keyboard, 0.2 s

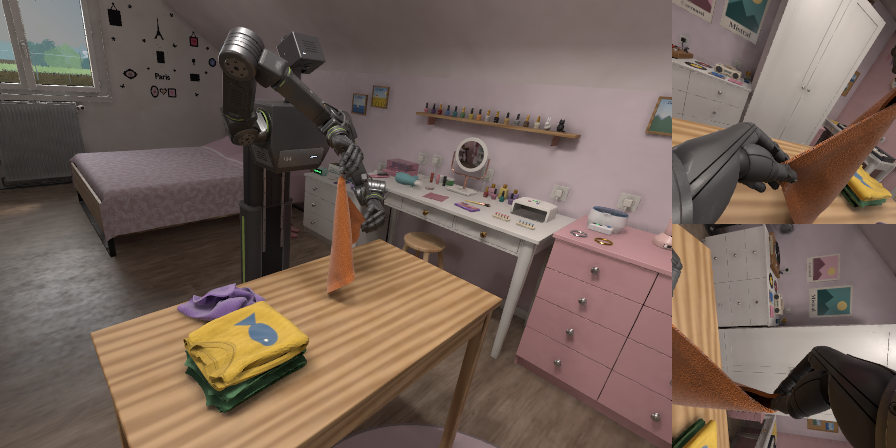R 45 231 911, -21 71 -68, 87 -18 -46, 0, tips 11 31 105, 14 42 105, 4 43 107, -10 38 102, -23 39 92. L 115 396 997, -64 40 -66, -71 2 70, 0, tips 13 -35 106, 16 -46 107, 4 -44 107, -11 -38 102, -23 -40 92. Base. Camera 1387, 3 37 93, 100 -8 0

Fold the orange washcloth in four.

R> d3 f4 w4 i1 e3 l1 L> d16 r13 w12 i1 l2
